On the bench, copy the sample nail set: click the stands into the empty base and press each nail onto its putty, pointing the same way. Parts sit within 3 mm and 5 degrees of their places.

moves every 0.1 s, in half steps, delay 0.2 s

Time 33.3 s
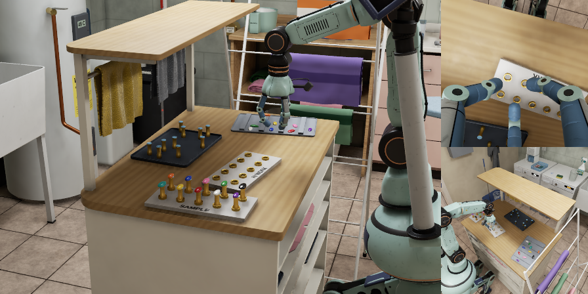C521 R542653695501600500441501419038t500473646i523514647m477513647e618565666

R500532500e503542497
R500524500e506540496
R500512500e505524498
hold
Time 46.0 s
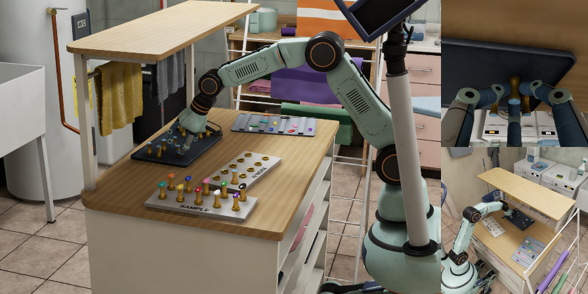C521 R465680709456589513435478427015t500486646i513508646m485508646e572596680

Rt500504498i495496497m505497497
R500498500t500509495i489493493m511494493
R507488494t500511494i487492491m512493492
R516474487t500508496i490493494m506496496
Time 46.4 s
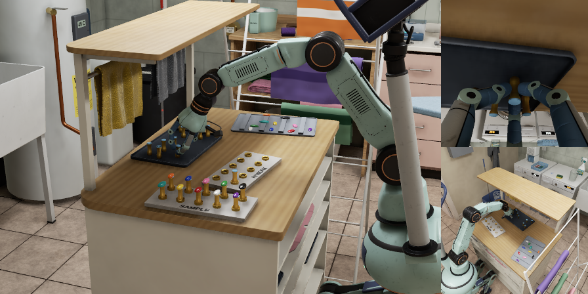C521 R465680709456589513435478427010t500487646i511507646m488506646e572596680

R531466474498500495500m505497497
R543466462496500489500i492493495
R557468448497500488500t500508496i491492494m507496497
R568470438497500488500t500509495i490491493m509495496
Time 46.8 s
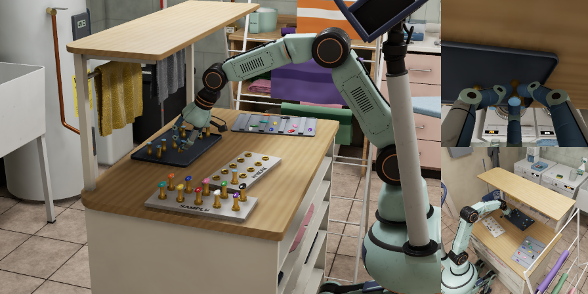C521 R469675706457590512434479428008t500489646i510507645m489506644e576593678

R578474431497500488500t500511495i488490492m510495495
R581478428497500488500t500511494i487490491m510494494
R578484429497500488500
R578486429495500487500t500511494i487489491
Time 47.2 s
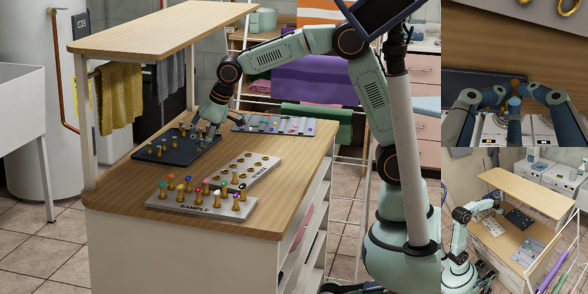C521 R486668691466593510433483428007t500489646i510506645m490506645e588586673

R578490429495500487500
R573494436497500488500
R561496444497500488500
R551500452497500488500
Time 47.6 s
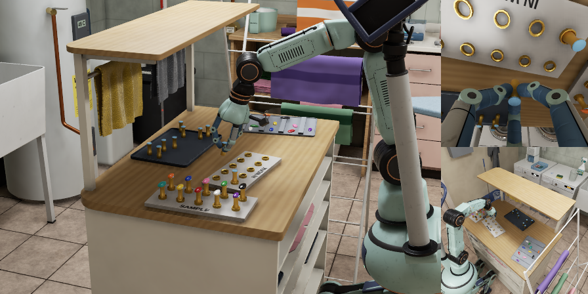C521 R504666676474596508431487429007t500489645i510506645m490506644e602581670

R539504465495500491500
R528504475
R514502487
R504502495i488488491m509494495
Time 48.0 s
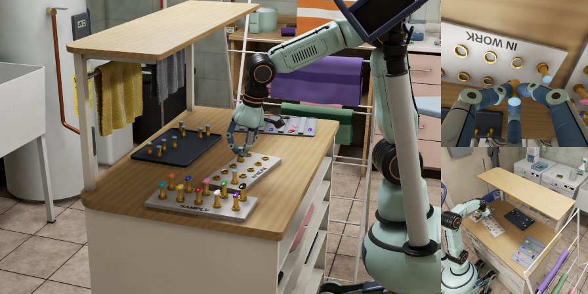C521 R514666668480598506430490429007t500489645i510506645m490506644e609579670

hold
hold
R500516500500500496500t500518489i481484484m516490489
R498534499501500492500t501522486i476482479m521487484
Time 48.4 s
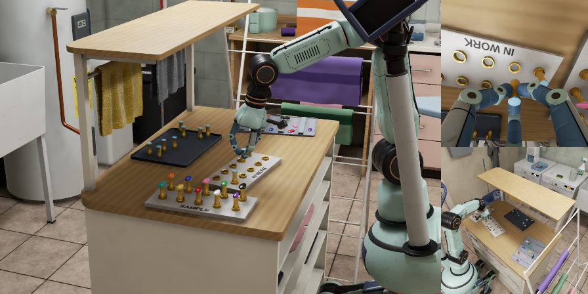C521 R516666666481598505430490429007t500489646i510506645m490505644e610579671

R497540501500500491500m522487484
R499536502500500491500
R500528500t501522486i476482480m521488485
R498518499
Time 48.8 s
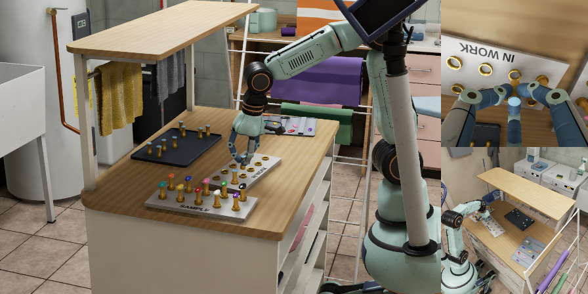C521 R516673666486599505430494429006t500489645i510506645m491505644e606580670

R500514500
R502514501
R500512500
R500512500
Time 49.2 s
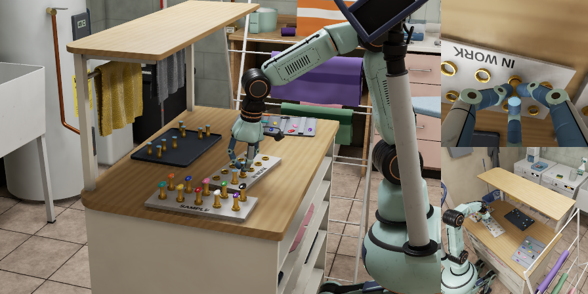C521 R516677666488599506430495429006t500489645i510506645m491505644e602580670

R500512500
R500514500
Rt501521486i476481479m520487486
hold
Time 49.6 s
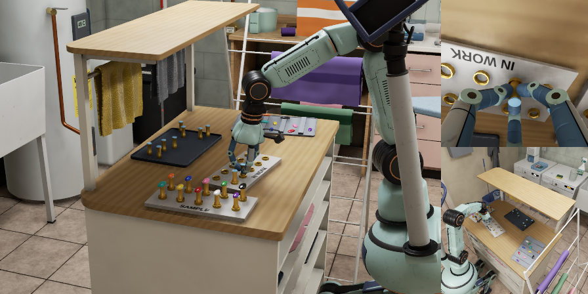C521 R516679666487599506430495429006t500490645i510506645m491505644e602580670

hold
R500502500
R500494500
R500494500
Rt501522486m520487486
hold
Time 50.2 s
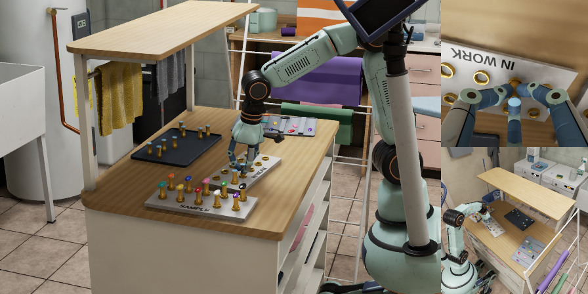C521 R516678666488599506430495429006t500490645i510506645m491505644e602581670

hold
R500498500t500512494i487489491m510493494
R502500501t500500499i499500500m501500500
R502498501t500498500i502501500m498501500
R500494500t500496500i503502500m497502500
R500484500t500489500i509505500m490505500
R497472503t500486501i512507500m487507501
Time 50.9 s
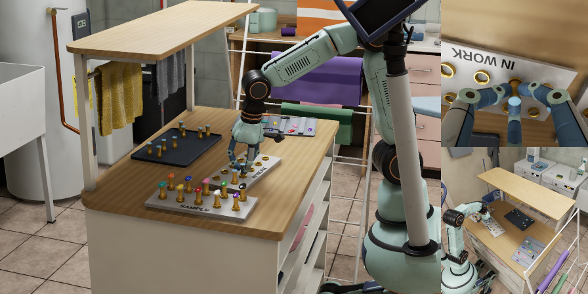C521 R516678666487599506430495429009t500488645i511507646m489506645e602580670

R478460515501500503500t500489501i510505501
R454456530503500508500t500495501m495504501
R433470545503500512500i502501501
R417488556503500514500
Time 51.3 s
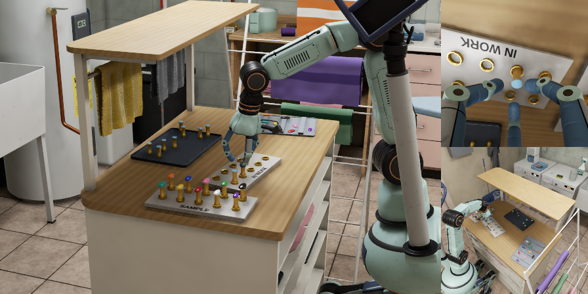C521 R514672667487599506430495429034t500475646i521512646m478512646e603580670

R411504560503500514500
R409514559503500514500
R411514560503500514500
R411508560503500512500
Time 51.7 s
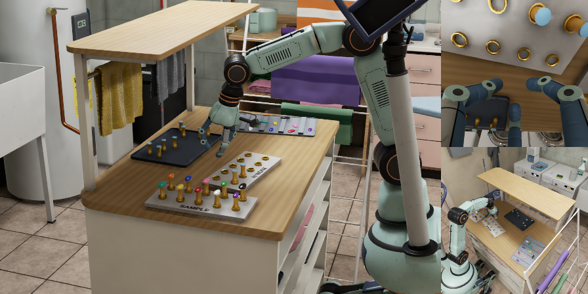C521 R494669680476597508431489429038t500473647i524513647m477514646e593583671

R409506559503500512500
R408506561503500514500
R412504558503500514500
R418504554503500514500
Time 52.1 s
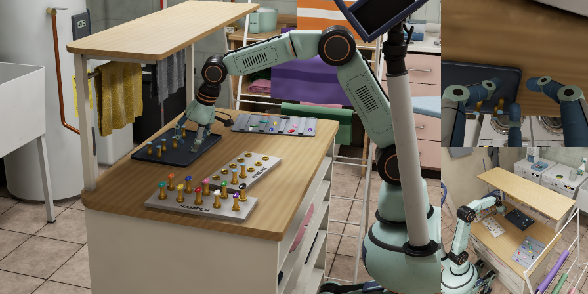C521 R473670693468594509432484428038t500473647i524513647m477514646e579591674

R427504547503500514500
R441504540503500512500
R455504528504500511500
R470504520501500507500
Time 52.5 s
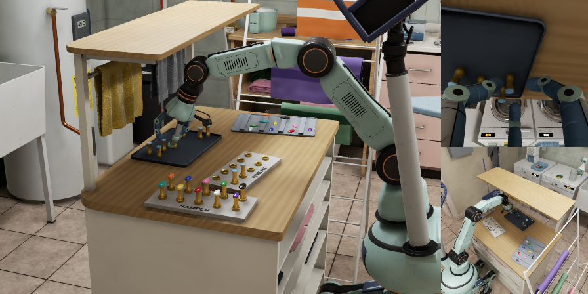C521 R456671704460591510434479428038t500473647i524513647m477514646e566600679

R484502511
hold
hold
hold
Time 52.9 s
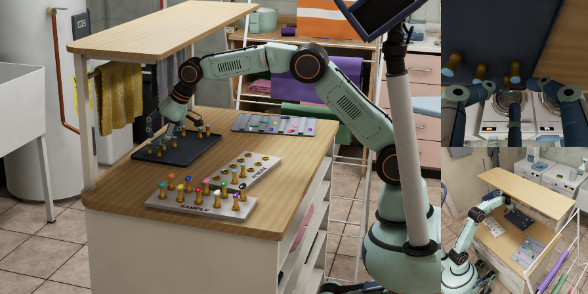C521 R451671708456589511435477428038t500473647i524513647m477514646e562605681

R498516499t500505500i496498500m503498501
R499530497
R499536497t500505500i496498500m503497500
R501532498t500505500i495497500m505497500
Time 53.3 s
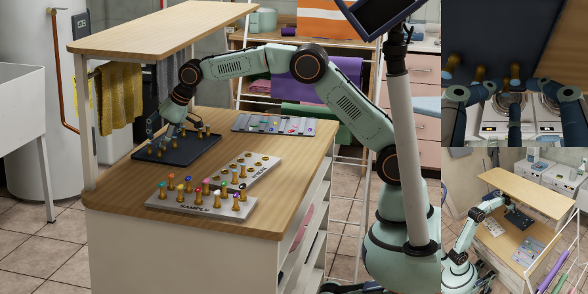C521 R450674708456589511435477428034t500476647i522513647m478513647e561605681

R500524500t500505500m505497500
R500512500t500505500i495497500
Rt500505500i495497500m505497500
R500502500t500505500i495497500m505497500
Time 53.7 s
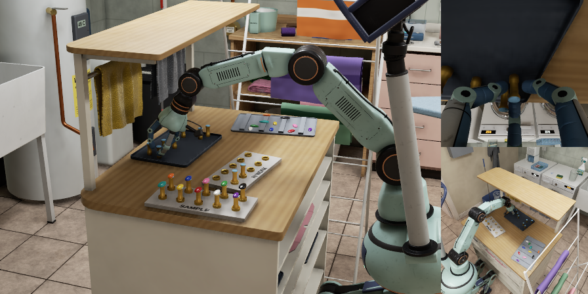C521 R450680708456589511435477428022t500482647i517510647m483510647e560606681

Rt500505500i495497500m505497500
Rt500505500i495497500m505497500
Rt500502499i496498498m504498498
Rt500506496i490494494m510494494
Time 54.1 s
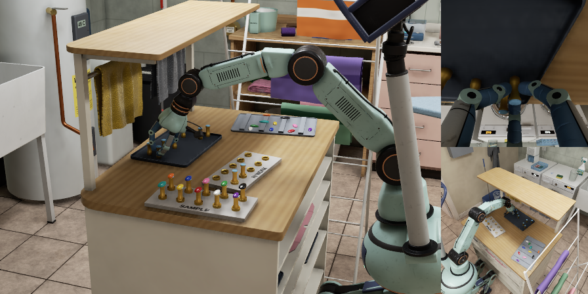C521 R450680708456589511435477428013t500487647i513507647m487508647e560606681

Rt500511493i485491490m515492490
R503498499m513493492
R511486496t500511494i486491490m513493492
R519474491i486490490
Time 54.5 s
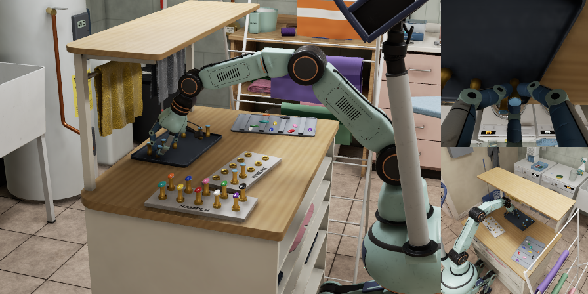C521 R450680708456589511435477428007t500489646i510507646m490505645e560606681

R535468485500500496500
R553470477500500491500t500511494
R570470469498500490500
R583472464496500489500
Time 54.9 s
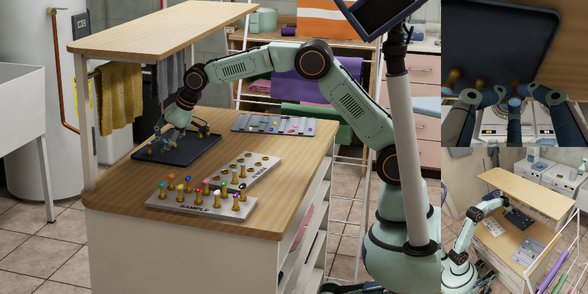C521 R456675705458590511434478428007t500489646i510506646m490505645e565602680

R592476459497500488500
R594480458498500488500
R599482458498500490500
R600484456496500489500i487489491
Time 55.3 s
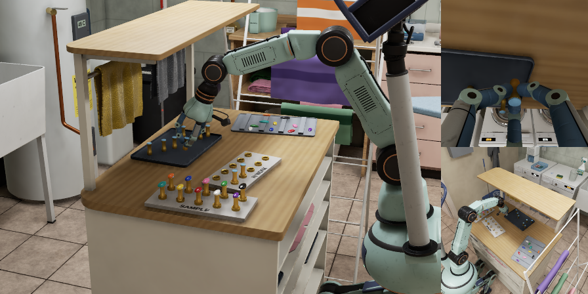C521 R475669697464593509433482428007t500489646i510506646m490505645e578591676

R599488458497500488500
R599490458497500488500
R594492458497500488500
R588494462497500488500m512494493
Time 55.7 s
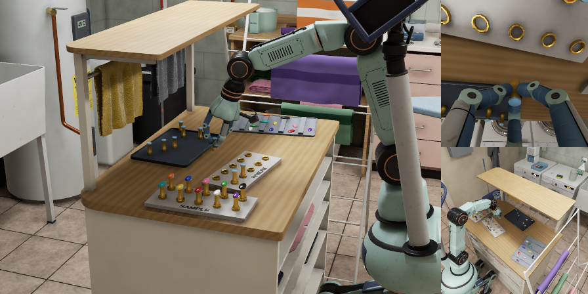C521 R497667688471595508432485429007t500489646i510506646m490505645e595583672

R576498465497500488500
R562500472496500489500
R548504479497498492500
R532504486
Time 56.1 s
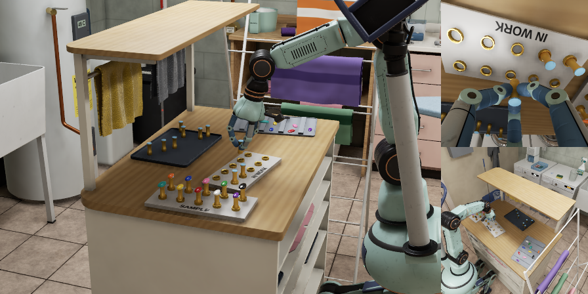C521 R516666680478597506430489429007t500489646i510506646m490505645e610579670

R517502492
Ri487488491
hold
hold
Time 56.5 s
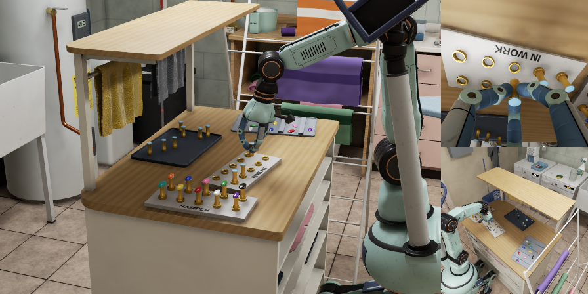C521 R522666677480598505431490429007t500489646i510506646m490505645e616578669

R500518500t500514492i484487487m514492491
R497536501499500497500t500521486i475482479m522487483
R497542501t500522486i474482478m523486483
R497540501
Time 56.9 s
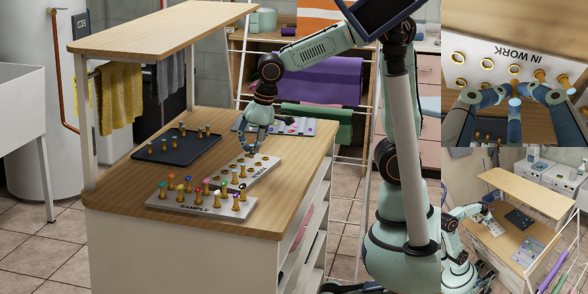C521 R522669677481598505431490429007t500489646i511505646m491505645e616578669

R500528500
R500518500
R500514500
R500514500t501517490i480484484m516490489
